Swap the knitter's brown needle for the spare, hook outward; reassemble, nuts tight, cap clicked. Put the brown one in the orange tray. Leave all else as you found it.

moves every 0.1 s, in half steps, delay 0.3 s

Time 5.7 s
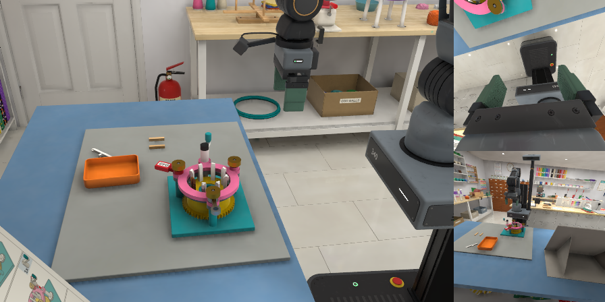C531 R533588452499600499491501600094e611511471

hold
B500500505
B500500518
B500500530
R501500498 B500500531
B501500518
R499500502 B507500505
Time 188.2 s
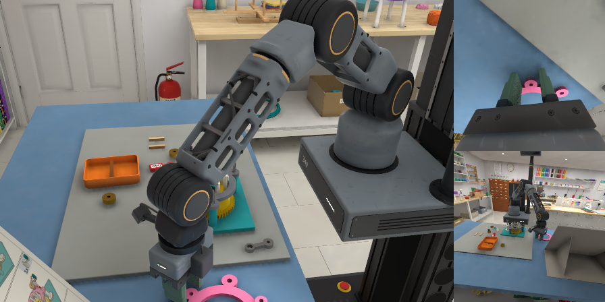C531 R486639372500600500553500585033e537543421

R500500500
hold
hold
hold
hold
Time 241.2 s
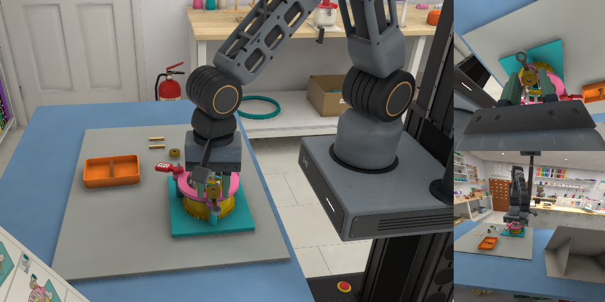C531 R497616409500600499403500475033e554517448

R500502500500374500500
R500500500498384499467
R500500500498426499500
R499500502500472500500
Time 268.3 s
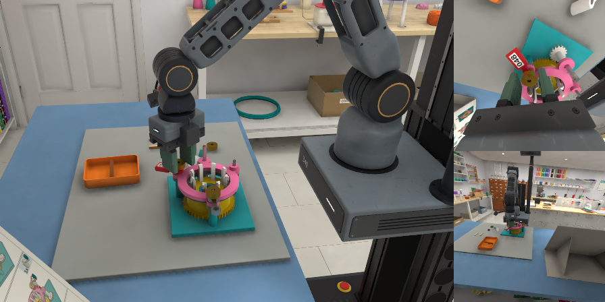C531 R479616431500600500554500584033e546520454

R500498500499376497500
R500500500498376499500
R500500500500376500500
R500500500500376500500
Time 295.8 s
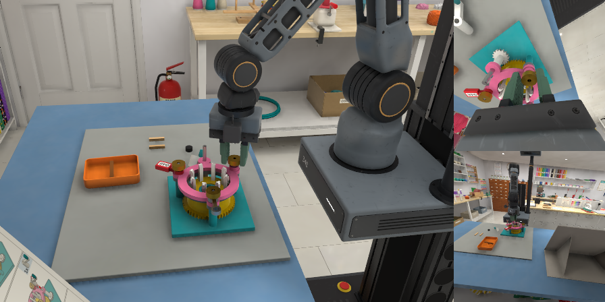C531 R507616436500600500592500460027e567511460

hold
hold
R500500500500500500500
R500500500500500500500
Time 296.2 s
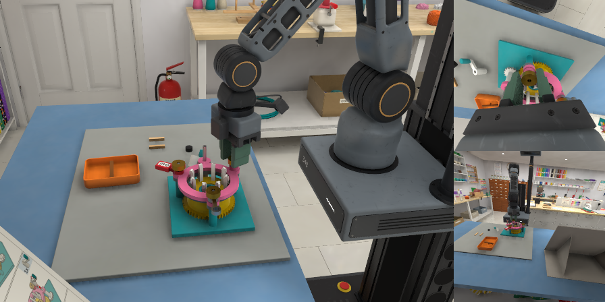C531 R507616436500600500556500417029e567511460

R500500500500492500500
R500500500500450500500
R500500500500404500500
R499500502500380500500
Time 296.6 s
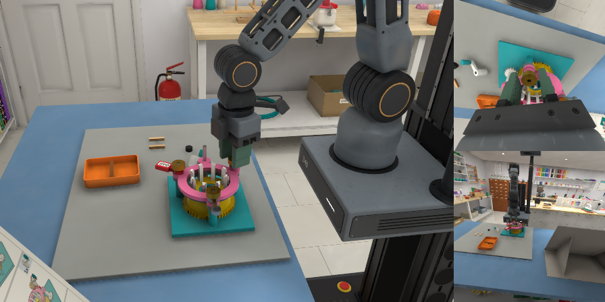C531 R507616436500600500557500418034e567511460

R500500500498376499500
R500500500499376497500
R500500500501376498500
R500500500500376500500
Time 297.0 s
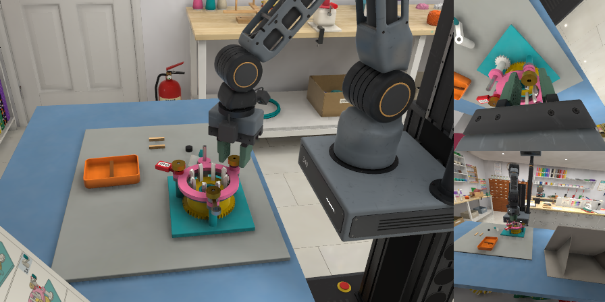C531 R507616436500600500596500470034e567511460

R500500500498374499500
R500500500499374497500
R500500500499376497500
R500500500498376499500
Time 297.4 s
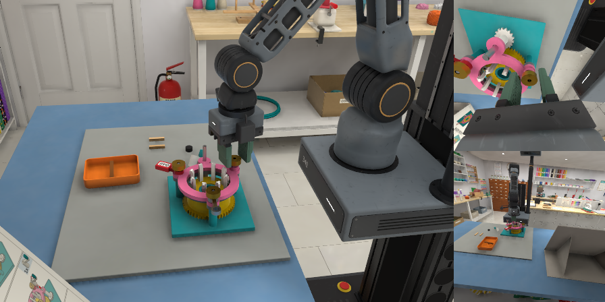C531 R507616436500600500583500556034e567511460

R499498502500376500500
R499498502500376500500
R500500500501374498500
R500500500499376497500
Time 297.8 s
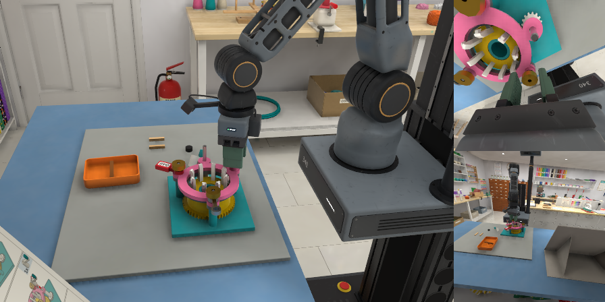C531 R507616436500600500496500600034e567511460

R500500500499376497500
R500500500498376499500
R500500500500374500500
R500500500500376500500
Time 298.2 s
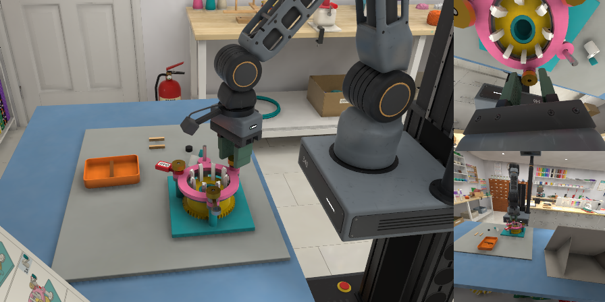C531 R507616436500600500420500560034e567511460

R500500500498376499500
R500500500499376497500
R500500500500384500466
R500500500500424500500
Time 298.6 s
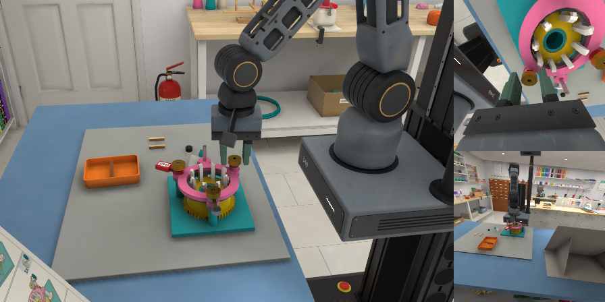C531 R507616436500600500401500485034e567511460

hold
hold
R500500500500500500500
hold
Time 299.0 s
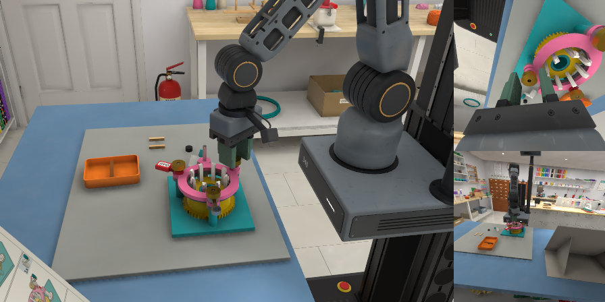C531 R507616436500600500432500427034e567511460

R500500500500508500500
R500500500500550500500
R500500500500596500500
R500500500502620501500
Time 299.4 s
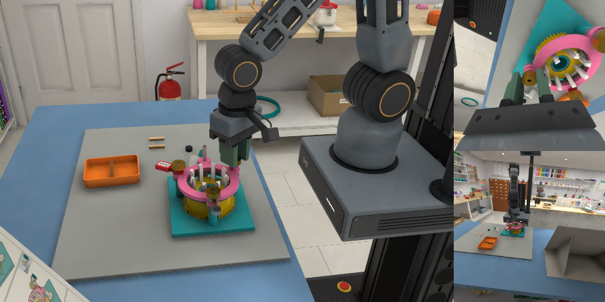C531 R507616436500600500431500428026e567511460

R500500500502624501500
R500500500501624503500
R500500500501624503500
R500500500499624502500
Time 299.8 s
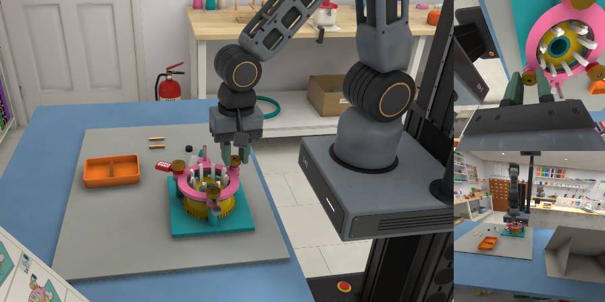C531 R507616436500600501401500486026e567511460

R500500500501626503500
R500500500502626501500
R500500500502624501500
R500500500502624501500
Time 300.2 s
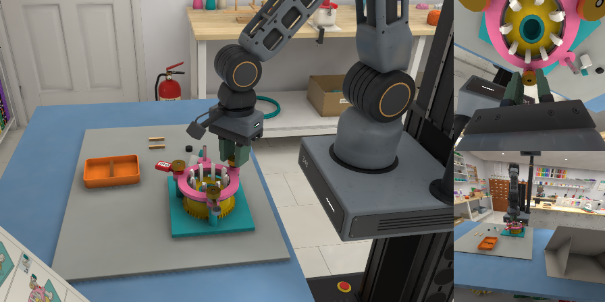C531 R507616436500600500435500576025e567511460

R500500500502624501500
R500500500502624501500
R500500500502624501500
R500500500502626501500
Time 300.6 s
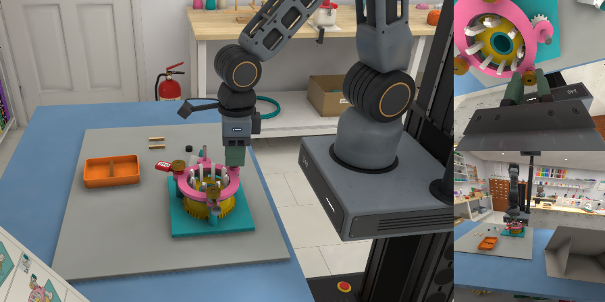C531 R507616436500600500508500600025e567511460

R500500500502626501500
R500500500502624501500
R500500500502624501500
R500500500502626501500
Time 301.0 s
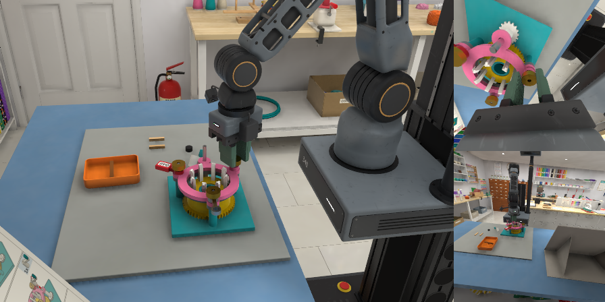C531 R507616436500600500583500555025e567511460

R500500500501624503500
R500500500501624503500
R500500500502616501510
R500500500502574501508
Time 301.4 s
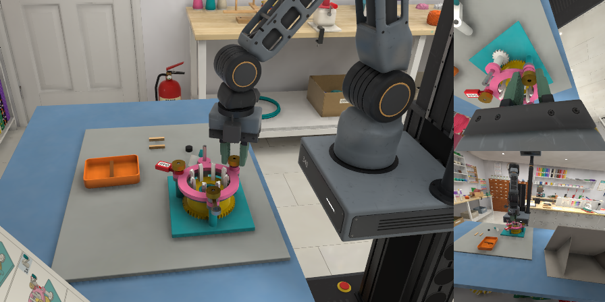C531 R507616436500600500591500459025e567511460

R500500500502530501500
hold
hold
hold
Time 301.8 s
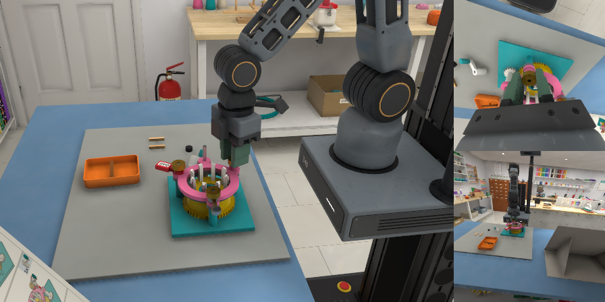C531 R507616436501600500556500417032e566511460

hold
hold
R500500500500450500500
R500500500500400500500
R500500500498376499500
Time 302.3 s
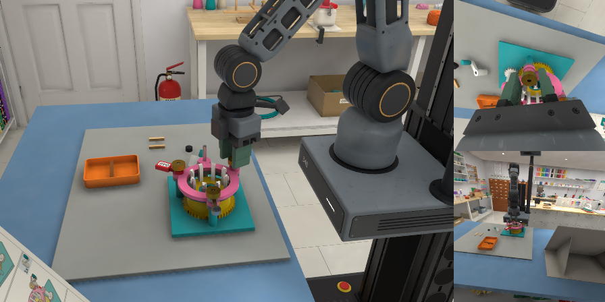C531 R507616436500600500556500417033e566511460

R500500500498376499500
R500498500498376499500
R500498500501376498500
R500500500501376498500
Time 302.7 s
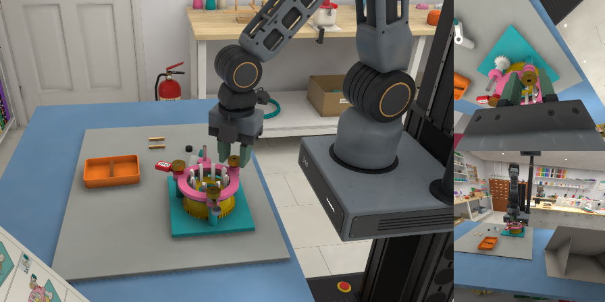C531 R507616436500600500598500481033e567511460

R500502500499374497500
R500500500498374499500
R499498502498376499500
R500500500500376500500
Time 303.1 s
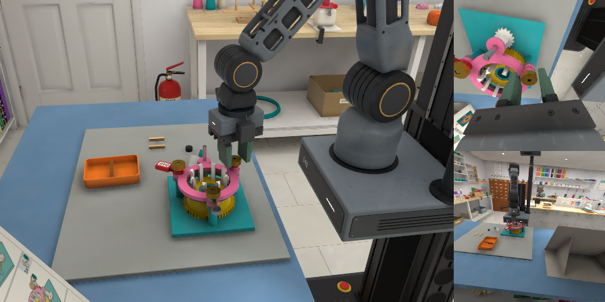C531 R507616436500600500576499565033e566511460

R500500500501376498500
R500500500501376498500
R500500500499376497500
R500500500498376499500
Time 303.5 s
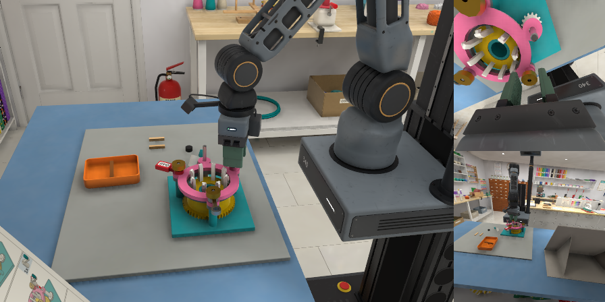C531 R507616436500600501496499600033e567511460

R500500500498376499500
R500500500498374499500
R500500500501374498500
R500500500500376500500
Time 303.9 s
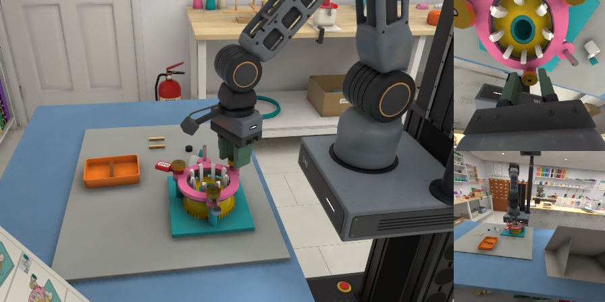C531 R507616436500600500427500568033e567511460

R500498500500376500500
R499498502498376499500
R500500500499384497467
R500500500501426498500
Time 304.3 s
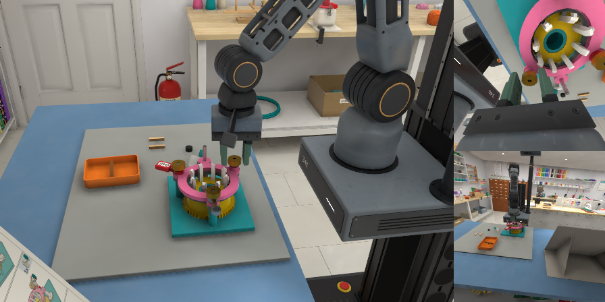C531 R507616436500600500401500485033e567511460

R500500500500470500500
hold
hold
hold
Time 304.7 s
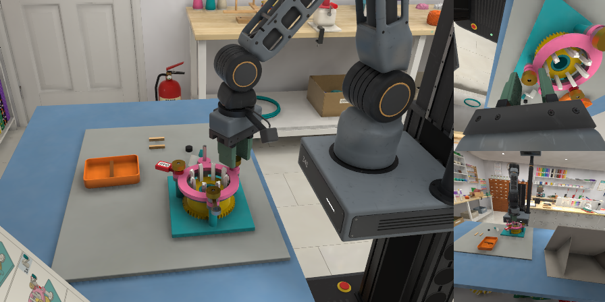C531 R507616436500600501432501427033e567511460

R500500500500508500500
R500500500500550500500
R500500500502596501500
R500500500502620501500
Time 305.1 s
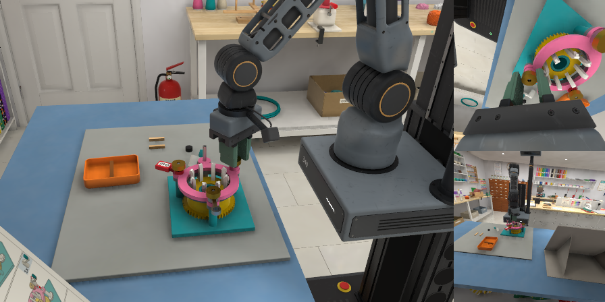C531 R507616436500600500432500427027e567511460

R500500500502624501500
R500500500502624501500
R500500500501624503500
R500500500501624503500
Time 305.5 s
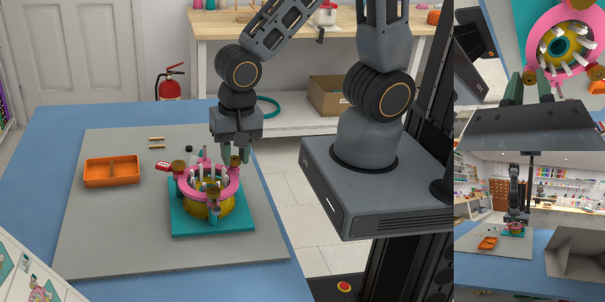C531 R507616436500600500400500496027e567511460

R500500500499626502500
R500500500499626502500
R500500500501624503500
R500500500502624501500
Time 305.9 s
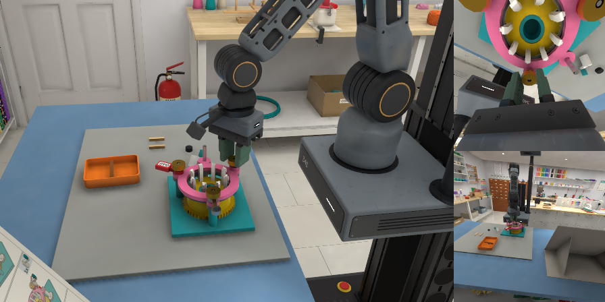C531 R506616436500600500435500576026e567511460

R500500500502624501500
R500500500502624501500
R500500500502626501500
R500500500502626501500
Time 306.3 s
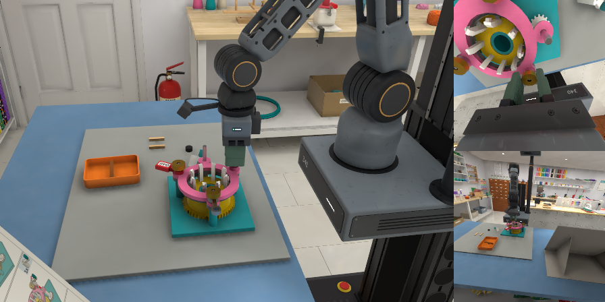C531 R506616436500600500519500598026e567511460

R500500500502624501500
R500500500502624501500
R500500500502626501500
R500500500502626501500
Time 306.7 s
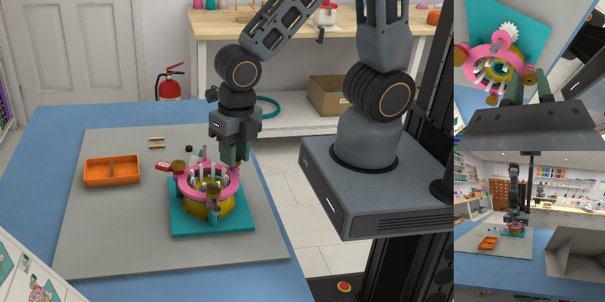C531 R507616436500600500589500546026e567511460

R500500500502624501500
R500500500502624501500
R500500500501618503510
R500500500499576502507
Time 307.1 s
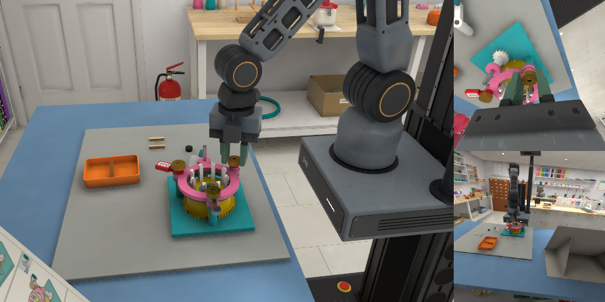C531 R507616436500600500595500470026e567511460

hold
R500500500500504500500
R500500500502492501500
R500500500500450500500
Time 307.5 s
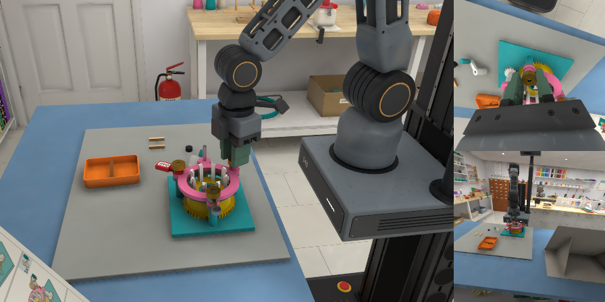C531 R507616436500600500556500417030e567511460

R500500500500404500500
R500500500498380499500
R500500500499376497500
R500500500501374498500
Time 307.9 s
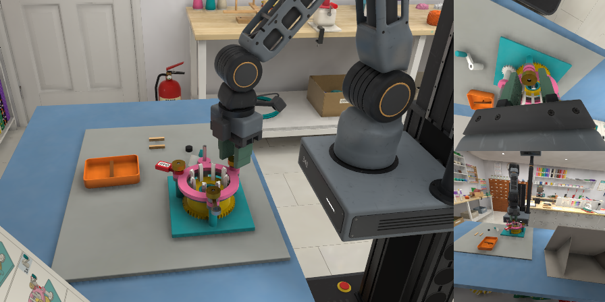C531 R507616436500600500573500432033e567511460

R500500500500374500500
R500500500498376499500
R500498500499376497500
R500500500499374497500
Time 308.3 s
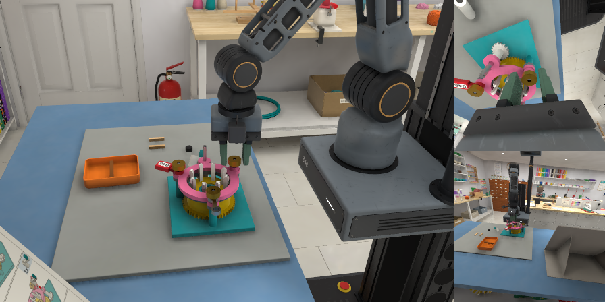C531 R507616436500600501599500515033e567511460

R500500500500376500500
R500500500500376500500
R500500500499376497500
R500500500499376497500
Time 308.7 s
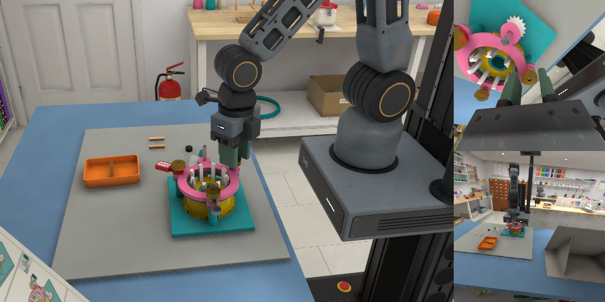C531 R507616436500600500540500592033e567511460

R499500502498376499500
R500498500500376500500
R500500500500376500500
R500500500501374498500
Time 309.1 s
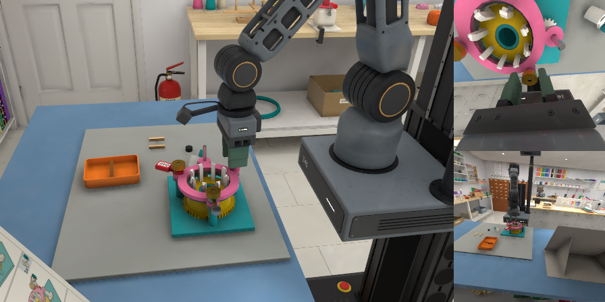C531 R507616436500600500463500593033e567511460

R500500500499374497500
R500500500498376499500
R500500500498376499500
R500500500500376500500
